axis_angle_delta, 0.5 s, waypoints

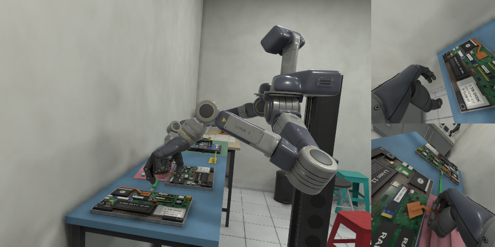R 536 -33 20, 0 0 -100, 9 100 0, 0, tips 18 35 106, 19 54 108, 7 43 71, -10 40 63, -22 39 57. L 434 427 152, 0 0 -100, -98 -20 0, 52, tips 15 -13 124, 24 -80 125, 7 -80 125, -10 -40 66, -22 -39 60. Base. Camera 260 1132 404, 17 -98 -11, -98 -18 7

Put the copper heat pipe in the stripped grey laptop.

right position: 0.0 0.0 0.8; gripper: 0.0; thumb: 0.1 0.6 -0.3; index: 0.1 -0.6 -0.4; middle: 0.0 0.0 -0.6; ring: 0.0 0.1 -0.4; little: 0.1 0.1 -0.3
left position: 0.0 0.0 0.0; gripper: 5.2; thumb: 0.0 0.1 0.0; ring: 0.0 0.0 0.0; little: 0.0 -0.1 0.0
